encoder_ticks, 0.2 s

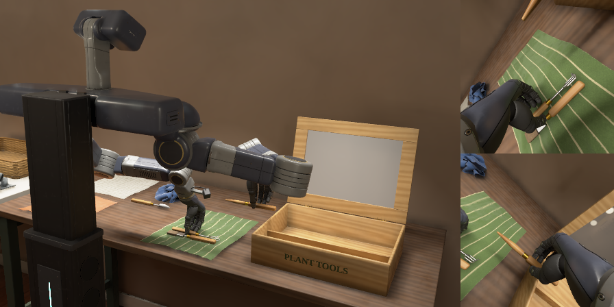R joints 74 81 -98 113 55 -56 40, 472 -265 973, 0 0 -100, 99 14 0, 12, tips 15 32 124, 21 60 125, 4 58 125, -13 56 122, -27 56 109. L joints 6 55 -89 87 29 -87 72, 424 -43 846, -19 14 -97, -97 12 21, 25, tips 15 -27 124, 21 -67 125, 4 -66 125, -12 -67 122, -28 -69 109. Torso joints 620. Base. Camera -922 -873 1538, 86 44 -25, 46 -89 2
2893,2965,935,3336,2677,1409,2498,12,15,32,124,21,60,125,4,58,125,-13,56,122,-27,56,109,2118,2675,1030,3036,2381,1056,2865,25,15,-27,124,21,-67,125,4,-66,125,-12,-67,122,-28,-69,109,620,0,0,2048

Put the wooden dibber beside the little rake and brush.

2893,2965,935,3337,2677,1409,2497,0,14,48,119,21,52,122,5,51,121,-13,54,122,-27,56,109,2117,2675,1030,3036,2382,1056,2866,26,15,-27,124,21,-67,125,4,-66,125,-12,-67,122,-28,-69,109,620,0,0,2048
